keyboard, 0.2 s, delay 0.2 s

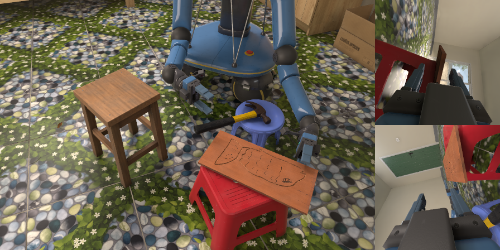R 78 659 779, 65 7 -76, -1 100 8, 64. L 393 766 574, -40 0 -92, 0 -100 0, 64. Camera 1004, 0 70 71, 100 0 0

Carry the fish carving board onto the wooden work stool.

L> a3 s6
